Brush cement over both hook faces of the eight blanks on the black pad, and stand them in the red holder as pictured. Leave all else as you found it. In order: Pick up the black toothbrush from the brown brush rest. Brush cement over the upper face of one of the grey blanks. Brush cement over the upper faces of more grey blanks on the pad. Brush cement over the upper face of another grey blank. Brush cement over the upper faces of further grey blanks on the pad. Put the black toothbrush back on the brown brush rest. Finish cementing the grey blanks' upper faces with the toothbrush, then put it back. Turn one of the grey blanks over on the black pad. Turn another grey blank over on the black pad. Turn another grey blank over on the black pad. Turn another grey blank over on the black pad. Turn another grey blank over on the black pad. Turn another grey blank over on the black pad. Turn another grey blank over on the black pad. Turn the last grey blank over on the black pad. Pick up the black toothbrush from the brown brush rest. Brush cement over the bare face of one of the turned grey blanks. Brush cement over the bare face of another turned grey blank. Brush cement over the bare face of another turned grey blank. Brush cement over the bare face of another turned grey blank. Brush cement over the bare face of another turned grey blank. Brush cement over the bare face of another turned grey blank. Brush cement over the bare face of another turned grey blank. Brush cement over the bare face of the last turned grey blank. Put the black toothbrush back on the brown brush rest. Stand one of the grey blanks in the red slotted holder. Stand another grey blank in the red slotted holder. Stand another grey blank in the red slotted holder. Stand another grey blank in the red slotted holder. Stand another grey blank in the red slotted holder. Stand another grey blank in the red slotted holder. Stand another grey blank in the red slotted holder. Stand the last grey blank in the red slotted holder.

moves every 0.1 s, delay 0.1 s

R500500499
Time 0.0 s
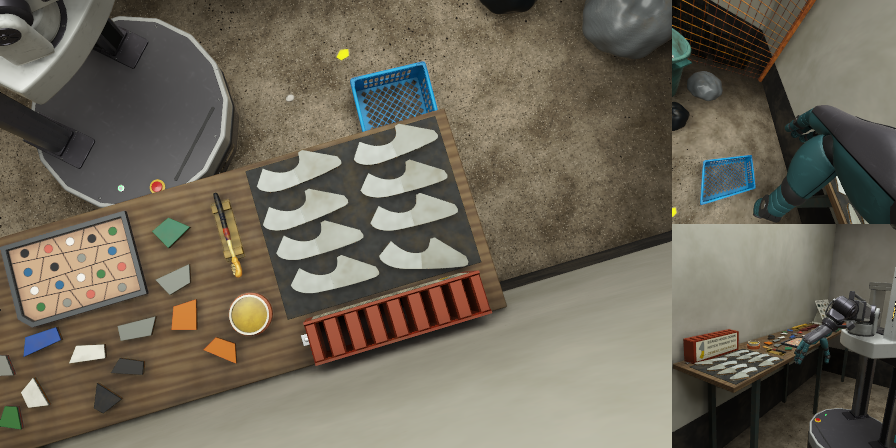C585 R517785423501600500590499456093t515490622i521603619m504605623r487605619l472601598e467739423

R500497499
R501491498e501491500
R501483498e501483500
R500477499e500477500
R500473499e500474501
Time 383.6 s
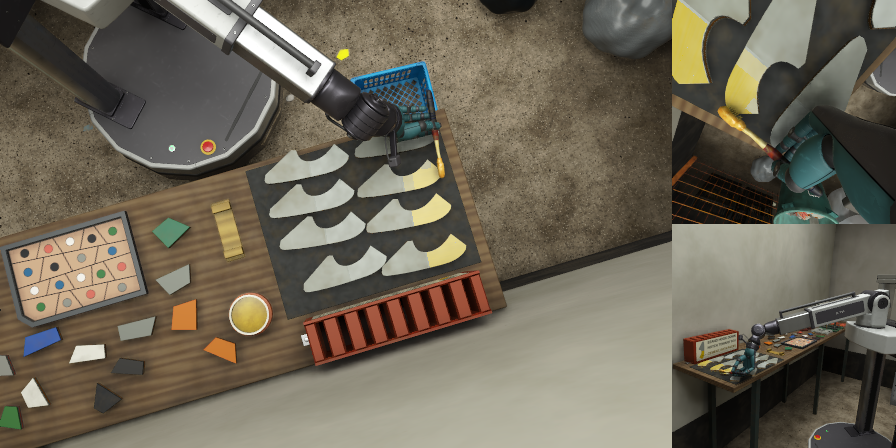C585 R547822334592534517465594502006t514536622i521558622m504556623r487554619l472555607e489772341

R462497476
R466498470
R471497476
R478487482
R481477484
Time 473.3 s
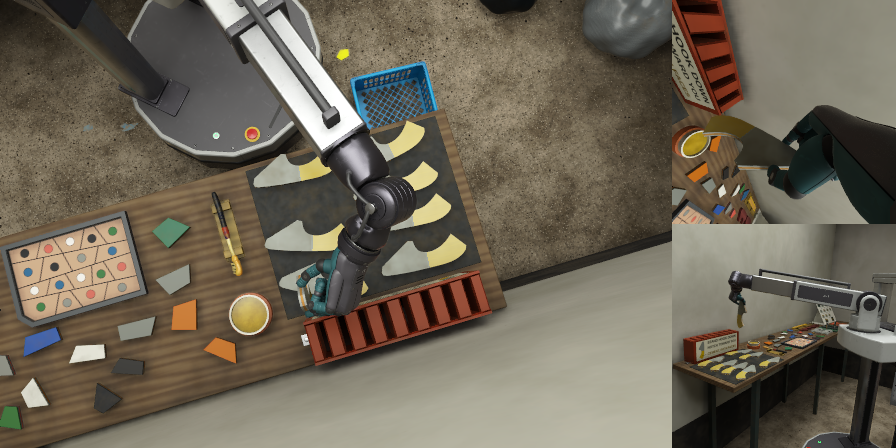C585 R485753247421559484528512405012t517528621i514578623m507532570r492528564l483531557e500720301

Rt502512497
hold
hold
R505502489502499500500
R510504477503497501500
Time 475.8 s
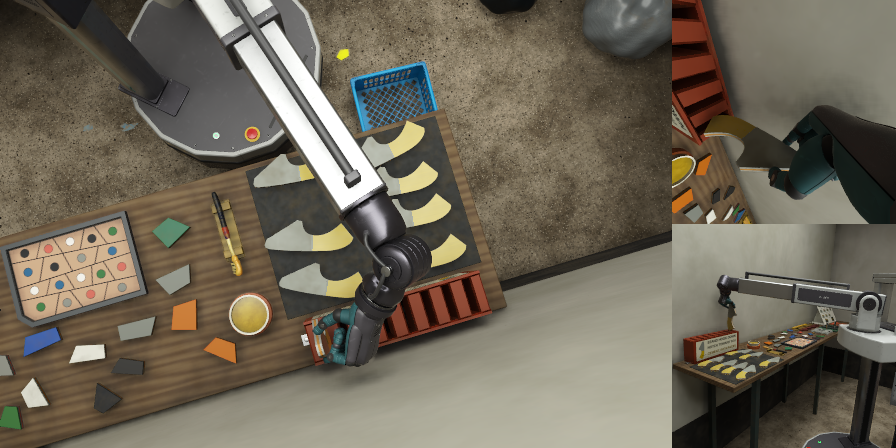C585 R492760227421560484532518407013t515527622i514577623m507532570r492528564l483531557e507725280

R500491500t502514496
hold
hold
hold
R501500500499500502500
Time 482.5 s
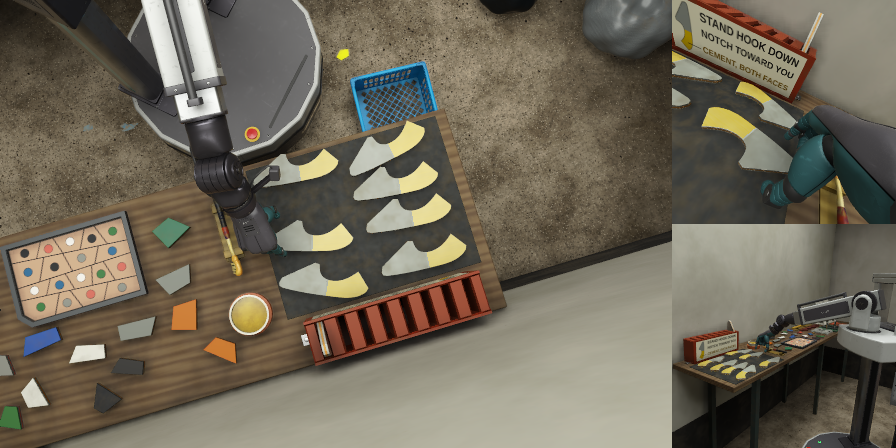C585 R467822276526596505521500402035t516514623i515591622m506536586r491531578l482532570e439767324

Rt501508500
hold
hold
Rt501503500
Rt501504499
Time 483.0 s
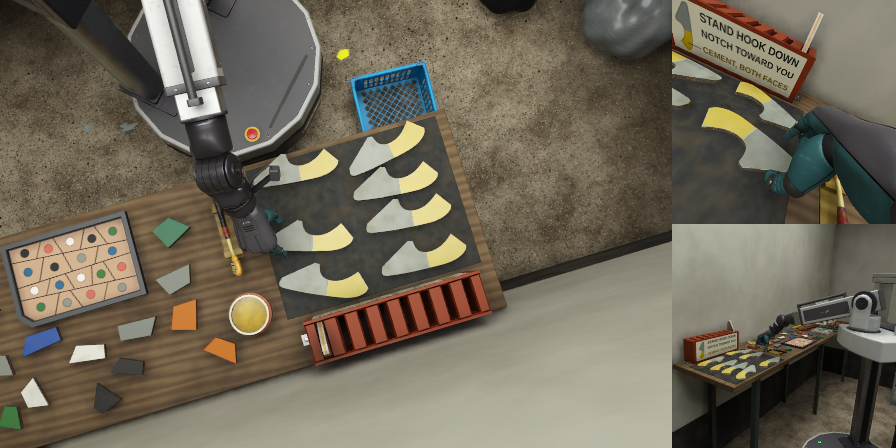C585 R467822276526596505521500402027t517522623i515591622m506536586r491531578l482532570e439767324

Rt501504499
Rt500504499
Rt500504499
R501501500t500504499
R500508500501500499500t500502500
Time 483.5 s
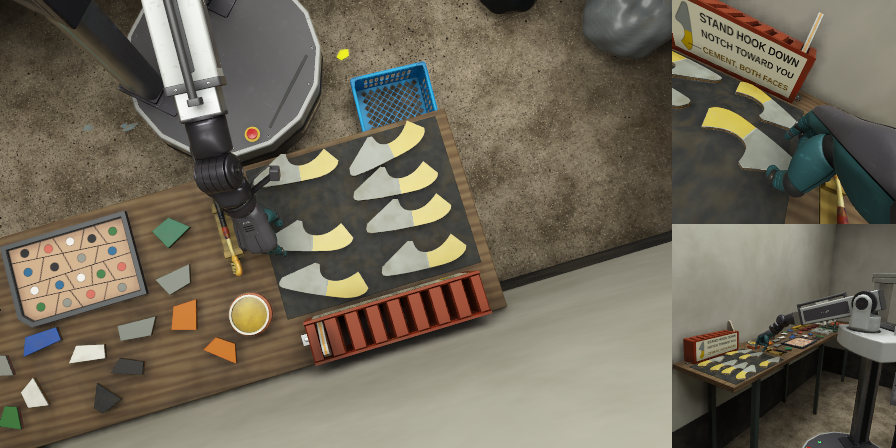C585 R467822276526596505521500402020t518528621i515591622m506536586r491531578l482532570e439767324

R499515499
R499518499
R500516500
R501509500
Rt500499500
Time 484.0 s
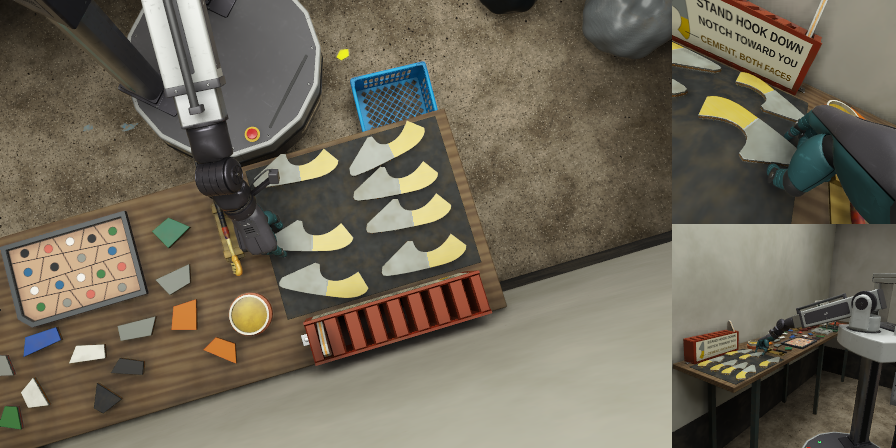C585 R466829276528596506520500402020t518529622i515591622m506536586r491531578l482532570e438773323

Rt499500500
Rt499500500
Rt497497500i500489501
Rt497501500i500485501
Rt497500501
Rt498497500i500496500
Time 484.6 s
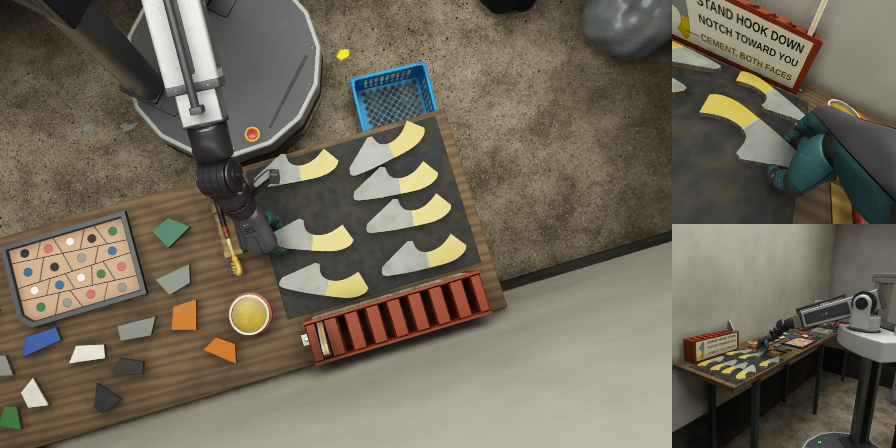C585 R466829276527596506520500402016t517528622i515582623m506536586r491531578l482532570e439773323

Rt498503498i500492500m500499499r500499498l501500500
Rt499508497i501487500m501498496r500499496l501499496
R501500500t499512496i501485499r500499496l502499496
R502494499500500501500m500498496r500499496l502499496
R503486499500499503500m500498496r500499496l502500496
R505472499501498508500t500508498i501492500m500499496r500499496l501499496
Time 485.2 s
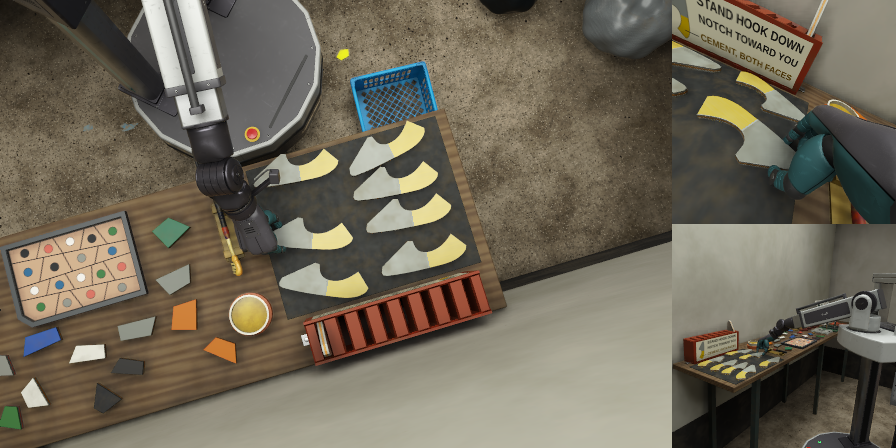C585 R466828276527596506520500402014t516528621i515579623m507534582r491530575l483531566e439773323

R506459499501497512500t500504499i501495500m500499496r500499496l501499496
R508451498501497514500t501506498i501493500m500499496r500499496l500500497
R508448498501496515500t501508498i501491500m500499496r500499496
R508447498501496515500t501510498i501490500m500499496r500499496l500500498
R508449497501496515500t501511497i501489500m500500496r500500496l500500498
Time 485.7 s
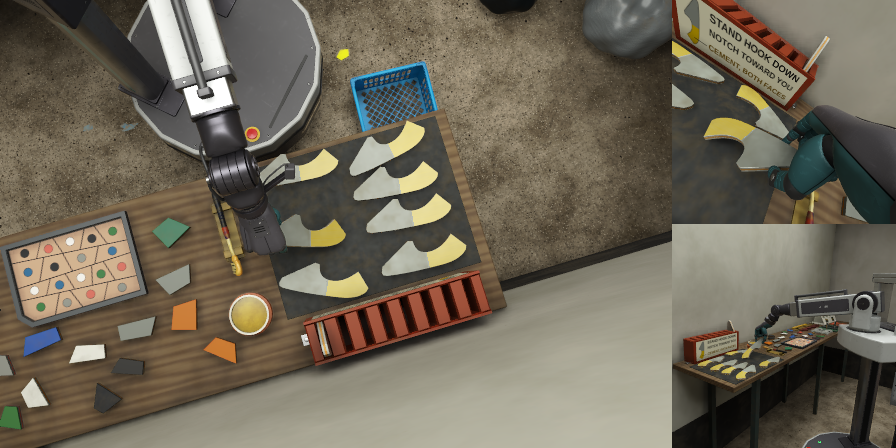C585 R468806276505600508525507403014t516527621i515580623m507532576r492529569l483531560e448751321

R511454494499496516500t501512496i501487499r500500496
R516459489498496517500m500500497
R520465485497496518500r500500497
R521472482496497517500t502512496m500500498l501500500
R521476482495498517500
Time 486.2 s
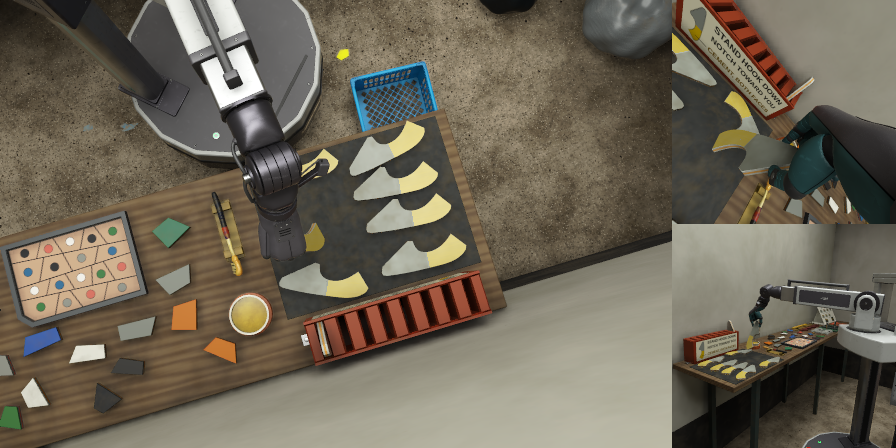C585 R474782271474596505528513405013t516528621i514579623m507532571r492528566l483531557e465731317

R522476481495498517500
R522477481495497517500
R523476480495497518500
R522476481495497518500
R521477481495497517500
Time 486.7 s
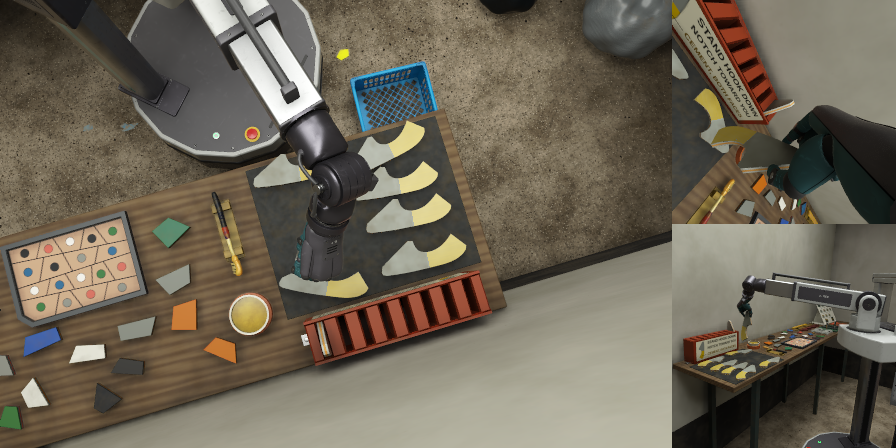C585 R485766260441581494528513405013t518528621i514579623m507532570r492528565l483531557e492723308

R521477481495498517500
R520479482495498516500
R516483486496498513500
R511488490497498509500t499512497r500501498
R505494495
